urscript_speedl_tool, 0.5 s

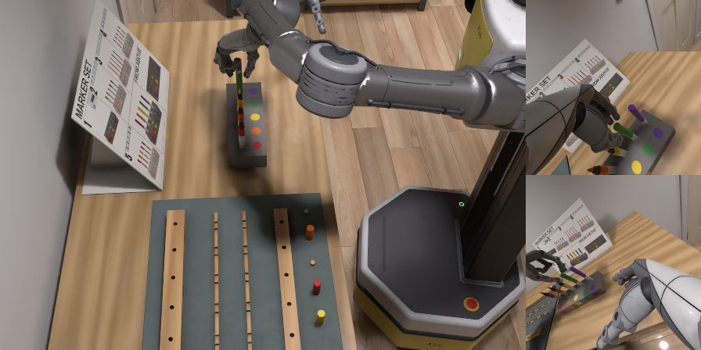R 100 1005 1289, -10 43 -90, -88 38 28, 104, tips 9 -10 133, 25 112 135, 6 113 135, -11 113 131. L -59 979 1102, 2 100 0, 95 -2 -32, 24, tips 15 -31 134, 25 -71 136, 7 -71 135, -11 -43 71. Base. Camera 1145, 0 78 62, 100 0 0

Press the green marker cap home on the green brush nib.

speedl(in_tool([0.000, 0.000, 0.000, 0.00, 0.00, 0.00]), a=5) # right
rq_move(0) # right
set_thumb([0.000, 0.000, 0.000]) # right
set_index([0.000, 0.000, 0.000]) # right
set_middle([0.000, 0.000, 0.000]) # right
set_ring([0.000, 0.000, 0.000]) # right
speedl(in_tool([0.003, -0.042, -0.015, -0.07, -0.01, 0.00]), a=5) # left
rq_move(195) # left
set_thumb([0.000, 0.000, 0.000]) # left
set_index([0.000, 0.000, 0.000]) # left
set_middle([0.000, 0.000, 0.000]) # left
set_ring([0.000, 0.000, 0.000]) # left
set_base([0.000, 0.000, 0.000])
